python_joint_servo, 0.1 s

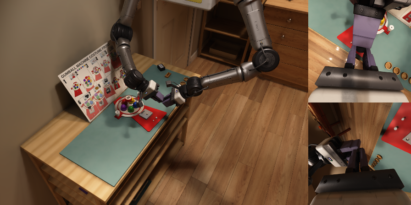R joints 26 12 -57 75 77 -68 17, 388 60 162, -33 68 -66, 16 -65 -74, 7. L joints 24 41 -76 98 42 -19 -8, 374 90 141, 31 -68 -66, -91 -42 0, 21. Torso joints 699. Base. Camera 1185 494 999, -62 -37 -69, -51 86 0
right.servo_j([0.462, 0.203, -0.994, 1.301, 1.345, -1.184, 0.295])
right.gripper.move(0.007)
left.servo_j([0.417, 0.718, -1.331, 1.717, 0.735, -0.329, -0.140])
left.gripper.move(0.021)
torso.move(0.699)
base.move(0.000, 0.000, 0.000)

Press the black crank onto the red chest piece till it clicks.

right.servo_j([0.462, 0.203, -0.994, 1.303, 1.344, -1.182, 0.292])
right.gripper.move(0.000)
left.servo_j([0.414, 0.718, -1.329, 1.717, 0.731, -0.330, -0.140])
left.gripper.move(0.032)
